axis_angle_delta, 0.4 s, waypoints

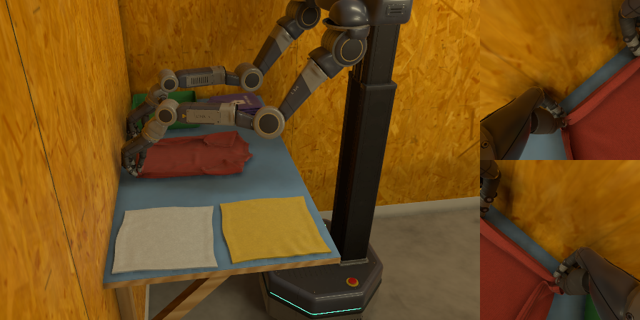R 704 -84 827, 3 0 -100, 99 10 3, 0, tips 11 46 123, 20 54 126, 4 56 126, -12 48 122, -28 50 109. L 705 133 827, 3 -1 -100, -99 11 -3, 0, tips 14 -41 126, 20 -53 126, 5 -53 125, -13 -47 122, -27 -49 109. Base. Camera 552 1389 1564, -13 -86 -50, -99 15 -1

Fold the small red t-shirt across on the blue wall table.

right position: 0.0 0.0 0.0; gripper: 1.3; thumb: 0.4 -1.4 0.2; index: 0.1 0.7 0.0; middle: 0.0 0.5 -0.1; ring: 0.0 1.1 0.0; little: 0.0 1.2 0.0
left position: 0.0 0.0 0.0; gripper: 1.3; thumb: 0.1 0.9 -0.1; index: 0.1 -0.9 -0.1; middle: -0.1 -0.8 0.0; ring: 0.0 -1.3 0.0; little: -0.1 -1.3 0.1
